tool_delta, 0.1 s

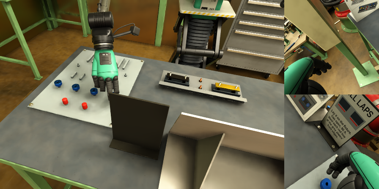R -76 417 448, 1 100 0, 18 0 -98, 35, tips 15 22 124, 24 72 125, 6 72 126, -10 40 66, -22 39 59. L 808 227 629, 0 100 0, 10 0 100, 96, tips 15 12 123, 21 -106 124, 4 -106 125, -13 -107 122, -28 -104 102. Base. Camera 457, 4 69 72, 100 -6 0

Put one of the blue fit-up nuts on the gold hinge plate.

R500499513500500500493t501506499i500497499m500497499r500500500l501500499 L500500500
